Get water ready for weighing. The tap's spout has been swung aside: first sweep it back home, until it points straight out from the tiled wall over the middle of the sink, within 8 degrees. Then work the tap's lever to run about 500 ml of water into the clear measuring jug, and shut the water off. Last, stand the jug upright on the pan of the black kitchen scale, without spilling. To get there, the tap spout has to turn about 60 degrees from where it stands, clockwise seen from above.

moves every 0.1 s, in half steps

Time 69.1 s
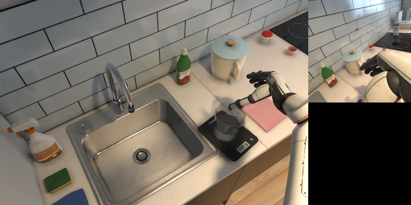C551 R573677402442570541558500581137t522484675i530649677m506649678r482650673l461643648e555655252

hold
R499500498
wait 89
Rl499504498
hold
hold
hold
hold
hold
hold
hold
hold
hold
hold
hold
hold
hold
hold
hold
hold
hold
hold
hold
hold
hold
hold
hold
hold
hold
hold
hold
hold
hold
hold
hold
hold
hold
hold
hold
hold
hold
hold
hold
hold
hold
hold
hold
hold
hold
hold
hold
hold
hold
hold
hold
hold
hold
hold
hold
hold
hold
hold
hold
hold
hold
hold
hold
hold
hold
hold
hold
done
